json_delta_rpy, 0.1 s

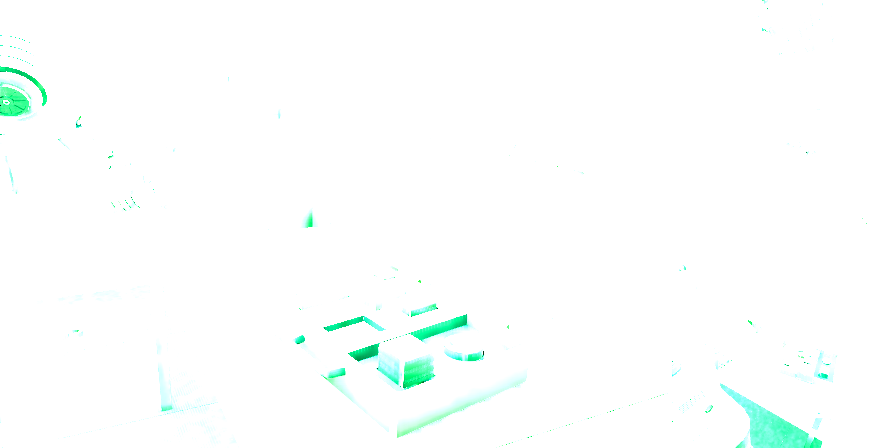R 664 -394 23, 52 -31 -80, 52 85 0, 32, tips 15 13 125, 16 77 125, 7 44 71, -10 40 63, -21 39 57. Base. Camera -953 -406 495, 92 -24 -31, -25 -97 2

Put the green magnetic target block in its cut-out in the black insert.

{"arm": {"position": {"x": -3.0, "y": 0.6, "z": 10.9}, "grip": 0.18}}
